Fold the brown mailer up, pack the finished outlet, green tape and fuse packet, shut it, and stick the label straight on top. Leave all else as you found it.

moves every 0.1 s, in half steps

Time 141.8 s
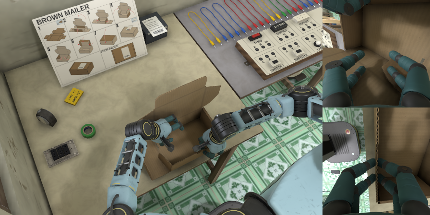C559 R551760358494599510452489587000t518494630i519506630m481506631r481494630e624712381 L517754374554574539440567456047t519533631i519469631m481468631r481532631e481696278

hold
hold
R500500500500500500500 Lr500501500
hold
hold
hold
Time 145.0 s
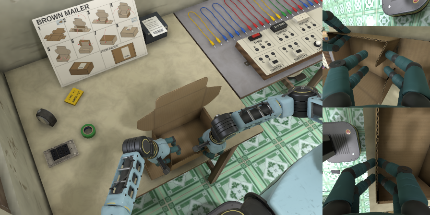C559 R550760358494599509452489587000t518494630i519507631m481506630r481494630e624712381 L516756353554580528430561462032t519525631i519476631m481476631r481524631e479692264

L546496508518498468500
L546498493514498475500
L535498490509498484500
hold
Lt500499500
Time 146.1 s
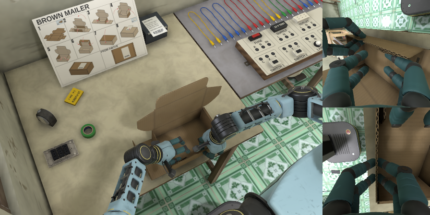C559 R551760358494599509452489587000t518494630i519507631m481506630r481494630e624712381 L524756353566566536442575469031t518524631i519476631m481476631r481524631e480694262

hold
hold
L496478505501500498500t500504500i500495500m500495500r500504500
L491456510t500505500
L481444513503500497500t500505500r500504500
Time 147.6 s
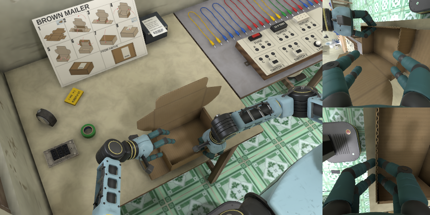C559 R550760358494599509452489587000t518494630i519507631m481506630r481494630e624712381 L506739353573556540451583474066t518541631i519459631m481460631r481541631e479689258

L455484490505500491500t500504500
L455486488505500491500
L456486486505500489500t500505500i500494500m500494500r500506500
L457488484505500489500
L457490484505500489500t500504500
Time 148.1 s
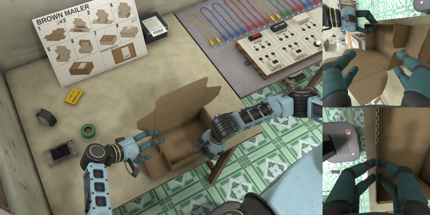C559 R550760358494599509452489587000t518494630i519507631m481506630r481494630e624712381 L497736350577549542457587477079t518548631i519452631m481453631r481547631e479689257

L457492482505500489500
L458496481506500487500t500506500i500494500m500494500r500506500e498498506
L460498479509500486500e500502506
R503512499 L464502480509500486500
R506508502497500503500 L469508484508500488500
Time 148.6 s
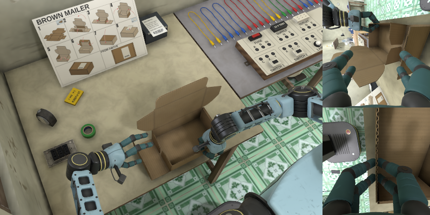C559 R550760358494599509452489587000t518494630i519507631m481506630r481494630e624712381 L488735346581539544466592482091t518554631i519447631m481447631r481553631e479690258

R508504502496500507500 L475514486506500487500t500506500i500494500m500494500r500506500
R511500505495500511500 L480522490505500489500
R515496507493500510500 L490528493505500489500t500504500
R515492507492500512500 L497536495505500489500
R515490507492502512500 L503542499505500489500t500505500i500495500m500494500r500506500
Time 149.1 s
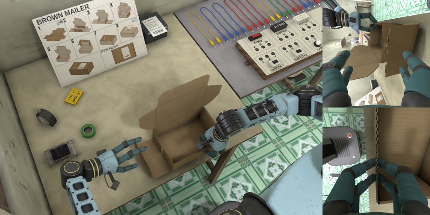C559 R552759359488599505453489587000t518494630i519506631m481506631r481494630e629712383 L484741344584529546474596486103t518560631i519441631m481441631r481559631e480694261

R513490506493502515500 L504546499505500491500i500495500e516542530
R511490505494502513500 L506548502505500491500r500504500e521546532
L506548500505500491500
R506496502496500505500 L506544500505500491500
R504498501 L506532500
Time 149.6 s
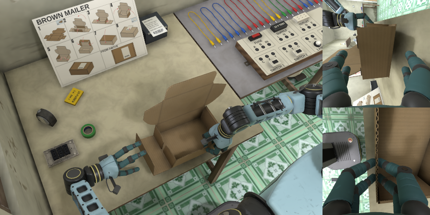C559 R553758360482598502454490588000t518494630i519506631m481506631r481494630e635712384 L485751344586521546481598490112t518564631i519436631m481436631r481564631e484703268

R504498501499500502500
hold
R503500499
hold
hold
hold
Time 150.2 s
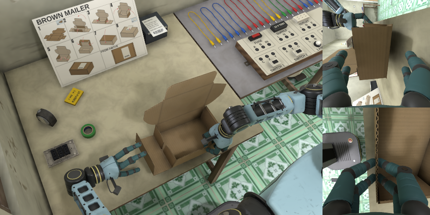C559 R553758360481598502454489588000t518494630i519506631m481506631r481494630e635712384 L485752345586521546481598490112t518564631i519436631m481436631r481564631e485704270

L518496508
L534494517e508510488
L551490524
L557486526
L551480524
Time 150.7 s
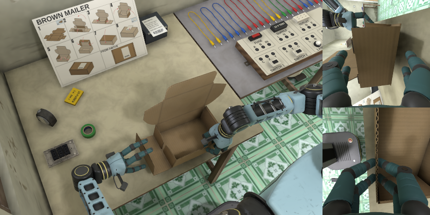C559 R553758360481598502454489588000t518494630i519506631m481506631r481494630e635712384 L492751348586521546481598490112t518564631i519436631m481436631r481564631e485705267

L540478519
R501500498501500498500 L527480513499500504500
R499502497503500497500 L518486508496500507500
R497506497504500493500 L518494508495500511500
R495508496505500489500 L520502508494500513500
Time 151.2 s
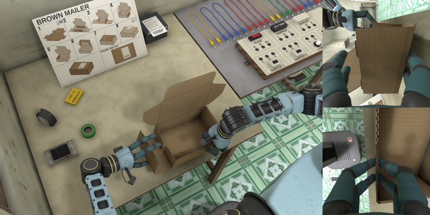C559 R553758360483599503454489588000t518494630i519507631m481506631r481494630e634712384 L497748351585525546478597488112t518565631i519436631m481436631r481564631e485704264

R494510494506500487500 L526508510493500517500
R492512493509500486500 L529514513490500520500i500505500m500505500
R493514496508500488500 L534518517488498524500t500491503i500513504m500514504r500486504
R495516496505500489500 L538520518485498527500t500481505i500527505m500527505r500470506
R497514497504500493500 L540516519484500531500t500473505i500536503m500537503r500460504
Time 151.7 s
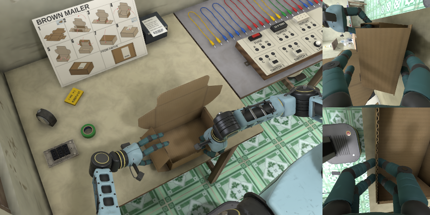C559 R551760359493599508453489588000t518494630i519507631m481506630r481494630e626712382 L503751354580541544464591481093t518558633i519448634m481448634r481556634e484702263

R501512498 L542512519484500531500t500481502i500527501m500527501r500469502
L540512521484500531500t500493499i500510499m500510499r500485499
L534514519485500527500t500509495i500481495m500481495r500513494
L529518515486500525500t500515495i500473495m500473495r500525493e492488518
L524516512490500520500t500512497i500478496m500478496r500526493
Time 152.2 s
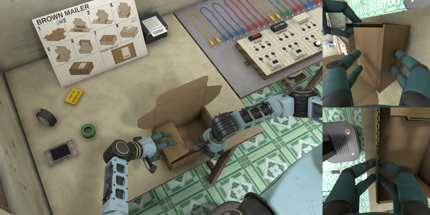C559 R551760359494599510453489588000t518494630i519507631m481506631r481494630e625712381 L510755358569561538446579471075t518549632i519457633m481457633r481546632e482700265

L513510506r500519494
Lt500502500r500507498
Lr500497502
Lr500493503
R500500500500500500500 Lr500494503
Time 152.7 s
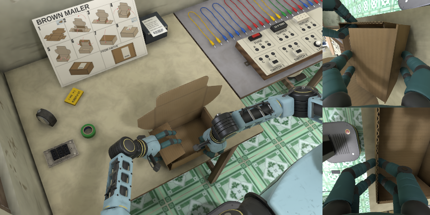C559 R551760359494599510453489588000t518494630i519507631m481506631r481494630e625712381 L511757359566566536442575469094t518556631i519446631m481446631r481558630e482699266

hold
Lt500498501r500498501
hold
hold
R503506497 L504500499499500502500t501497500r500498500
R503512497498498499500 L506502500497500501500
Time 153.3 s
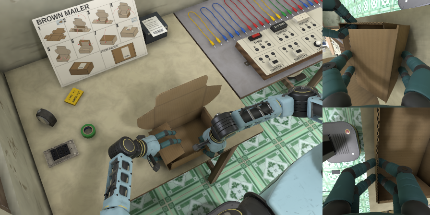C559 R551760359494599510453489588000t518494630i519507631m481506631r481494630e625712381 L511757359566566536442575469094t518556631i519445631m481446631r481556631e482699266

Lr500498500
R503512497
L504500499t500497501r500498501
R503512499
hold
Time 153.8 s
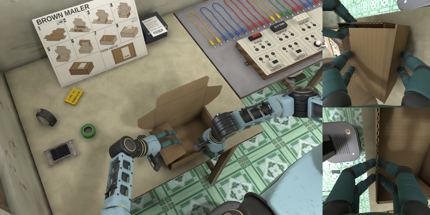C559 R551760359494599509453489587000t518494630i519507631m481506630r481494630e625712381 L511757359565567535441574468093t519555631i519445631m481445631r481555631e481699266

hold
hold
L502502501t500494501i500508501m500508501r500493501
L502504501t500493501i500510501m500511501r500490501
L499506502500502500500i500510501m500510501
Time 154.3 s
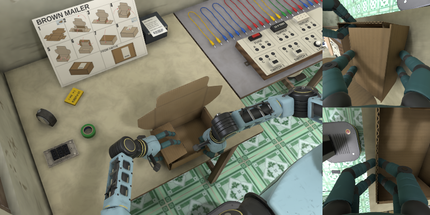C559 R551760359494599509453489587000t518494630i519507631m481506630r481494630e625712381 L511757359565567535441574468082t519551632i519452632m481453632r481550632e482699266

L499506502t500494500i500507500m500508500r500492500
L499506502t500494500i500506500m500506500r500493500
L499506502t500494500i500505500m500505500r500492500
L499506504t500493500i500505500m500506500r500491500
L501506504499502502500t500493500i500505500m500506500r500491500
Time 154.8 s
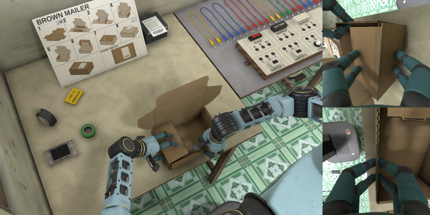C559 R551760359494599509453489587000t518494630i519507631m481506630r481494630e625712381 L511759359565567535441574468068t519544631i519460632m481460632r481544632e482699267

L501508504499502504500t500493499i500506499m500506499r500491499
L503508503497502510500t500493499i500506499m500506499r500491499
L505508504493500515500t500493499i500507499m500507499r500490499
L507508504490500518500t500492500i500507499m500508499r500490499
L509508505490500520500t500492500i500507499m500508499r500489499
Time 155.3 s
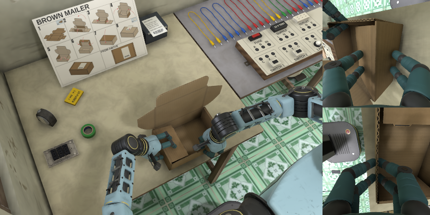C559 R551760359494599509453489587000t518494630i519507631m481506631r481494630e625712381 L510761359560574531434567465053t519537631i519468631m481468631r481537631e482699268

L509508505489500522500
L511508505488500524500m500504500
L511510505488500524500i500502500r500493500
L511510504488500524500t499497500i500499500m500499500r500496500
L510510503488500524500t499499500i500498500m500498500r500498500
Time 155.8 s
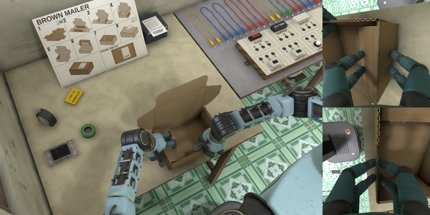C559 R551760359494599509453489587000t518495630i519507631m481506631r481494630e625712381 L511762359546585524425552460049t519535631i519469630m481469630r481534631e481697272

L510510503488502524500i500497500m500497500r500499500
L508512502488502524500t500499500i500501500m500501500r500498500
L506512502488500524500t500496500i500506500m500506500r500494500
L504512501488500524500
L504512501488500524500
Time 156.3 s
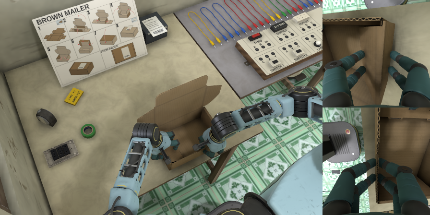C559 R551760359494599509453489587000t518495630i519507631m481506631r481494630e625712381 L511764360531593517417536457045t518533631i519471630m481471630r481532631e481697276

L504512501488500524500i500503500m500503500
L502512501487500523500
L500512500487500523500i500501500m500501500
L499510497489500522500t500498500i500502500m500502500r500496500
L499510497489500522500t500492499i500509498m500510498r500489498
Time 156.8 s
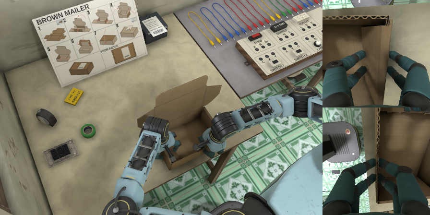C559 R551760359494599509453489587000t518495630i519507631m481506631r481494630e625712381 L511766360516598509413518455042t518530631i519472630m481472630r481529631e482697282

L497508497490500520500t500492499
L497506497490500520500t500492499i500510498m500510498r500489498
L497506497493500517500t500492499i500509498m500510498r500488498
L499504497494500513500t500492498i500510498m500511497r500488497e502494520
L499504497495500509500t500492498i500510498m500512497r500487497
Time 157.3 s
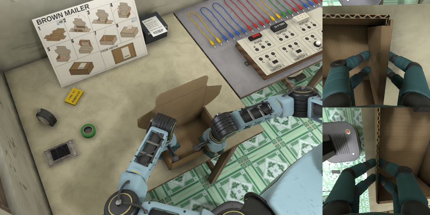C559 R551760359494599509453489587000t518495630i519507631m481506631r481494630e625712381 L510768359504600503411505454023t518521630i519482629m481482629r481521630e483697286

L499504497496500507500t500491498i500511497m500512497r500486496
L497504497496500507500t500491498i500512497m500513497r500485496
L495506496t500491498i500513496m500514496r500484495
L493506496t500490497i500515495m500516494r500483494
L491506495499500504500i500516494m500518493r500483493
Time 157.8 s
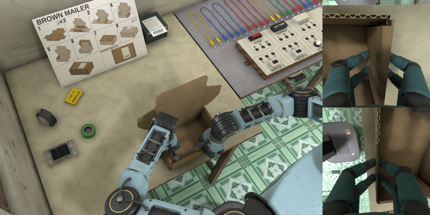C559 R551760359494599509453489587000t518495630i519507631m481506631r481494630e625712381 L509768359501600501411501454021t518519630i519482629m481482630r481519630e483696288

Lt500489497i500518494m500519493r500482493
L493506496t500489496i500518493m500519492r500481492
Lt500489496i500520493m500521492r500480492
Lt500488495i500521491m500522491r500479491
Lt500487495i500522491m500523490r500478491
Li500523490m500524489r500477490
Lt500486494i500525489m500526488r500476489
Lt500485494i500526488m500527487r500475488
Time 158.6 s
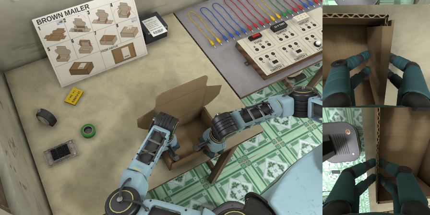C559 R551760359494599509453489587000t518495630i519507631m481506631r481494630e625712381 L509768359501600501411501454020t518518630i519482629m481482629r481518630e483696288

Lt500484493i500527487r500474487
Li500528487m500529486r500473486
Lt500483492i500528486m500529485r500472485
Li500529485m500530484r500471484
L495504496t500482492i500530484m500531483r500470484
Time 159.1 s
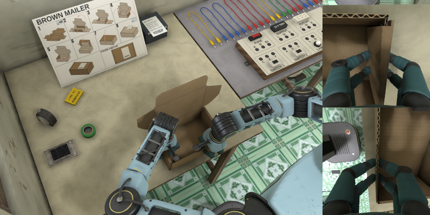C559 R551760359494599509453489587000t518495630i519507631m481506631r481494630e625712381 L509768359501600501411501454018t518518629i519483629m481483629r481517630e483696288

L495500496
L497496497
Lt500483493i500520490m500521489r500472484
hold
hold
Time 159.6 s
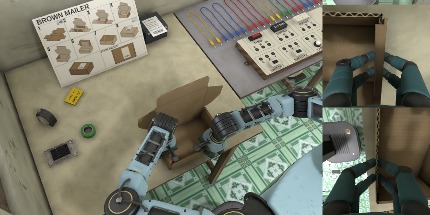C559 R551760359494599509453489587000t518495630i519507631m481506630r481494630e625712381 L508768358499600500411500454003t518512628i519492627m481492627r481511628e483696287

Li500522488m500523487
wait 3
Lt500487494i500517491m500517491r500478488
Lt500495498i500506497m500506497r500492497
Lt500501500i500499500m500499500r500501500
Lt500503500i500497500m500497500r500503500
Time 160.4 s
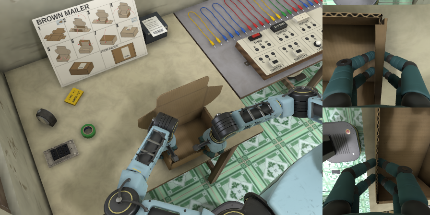C559 R551760359494599509453489588000t518495630i519507631m481506630r481494630e625712381 L508768358500600500411500454006t518513629i519492628m481491627r481513629e483696288

L502498501t500504500i500495500m500495500r500504500
Lt500503500
Lr500502500
Lt500502500i500495501m500496501r500502500
L500496500t500503501i500493502m500494502r500504501
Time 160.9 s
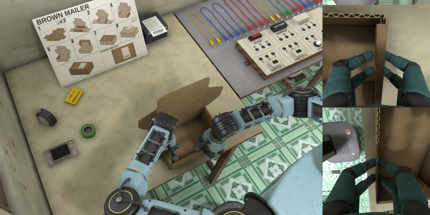C559 R551760359494599509453489588000t518495630i519507631m481506630r481494630e625712381 L508767358500600500411500454015t518518629i519486628m481486628r481517629e483696288

L501474498t500504502i500492503m500493503r500504502
L501448498m500494503r500504502
L501420498t500503501i500496502m500495502r500503501
L496404499
L482414490
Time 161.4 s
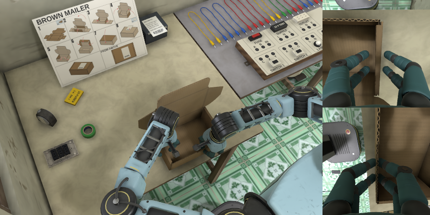C559 R551760359494599509453489588000t518495630i519507631m481506630r481494630e625712381 L508756358500600501411500454028t518523631i519478631m481478631r481522631e481692287

L469440484i500499500r500501500
L471478485
L482506490498500499500
L493520496
L498522499
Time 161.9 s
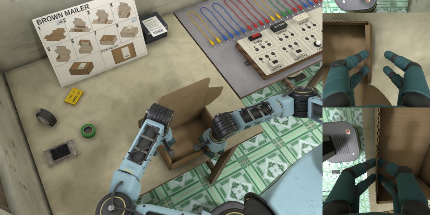C559 R551760359494599509453489587000t518495630i519507631m481506630r481494630e625712381 L504751356500600500411500454029t518523631i519477631m481477631r481523631e479690283

L500520500
L503518499
L503516497m500499500
hold
Li500498501m500498501
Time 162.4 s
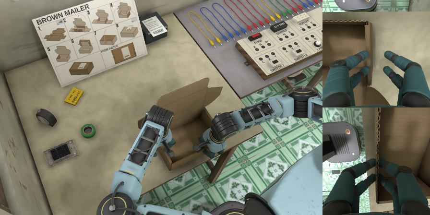C559 R551760359494599509453489587000t518495630i519507631m481506631r481494630e625712381 L504753356500600501411501454028t518523631i519478631m481478630r481523631e480690283

hold
Lm500497501
hold
Li500497501m500496502
hold
R503508499 L498496499
R503498499 L500472500m500496502
R503494499 L500462500i500498501
R503494499 L503466499m500499500
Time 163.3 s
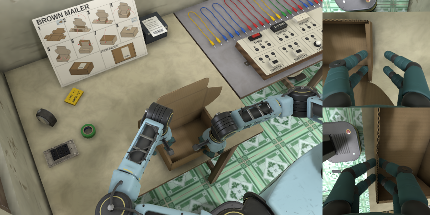C559 R551760359495599509453490587000t518494630i519507631m481506631r481494630e625712381 L503749356500600500411500454031t518523631i519475631m481475632r481523631e479690283

Li500501500m500501499
Lm500502499
hold
hold
B500501500
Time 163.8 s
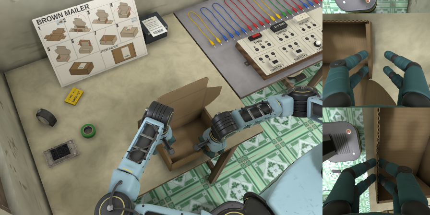C559 R551759359495599509452490587000t518494630i519507631m481506631r481494630e625712381 L503748356500600500411500454030t518523631i519476631m481476631r481523631e479689283

B504508497
R503498499 B511521493
B517535488
B521544486
B523546486
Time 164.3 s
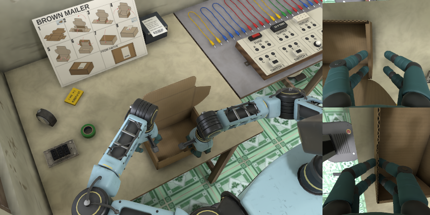C559 R536759359495599509456490589000t518494630i519507631m481506631r481494630e613712379 L489748358500600500410500457030t518523631i519476631m481476631r481523631e465689285

B520541487
B514530490
B507514495
B508503499
B517499500
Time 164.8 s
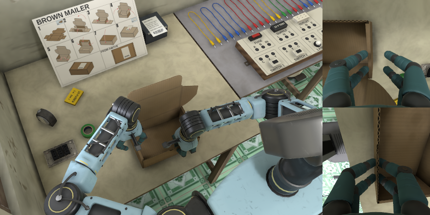C559 R527759360495599509458489590000t518494630i519507631m481506631r481494630e602712378 L479747360500600500409500459030t518523631i519476631m481476631r481523631e450689289

B529499500
B535500500
B534500501
B525500500
hold
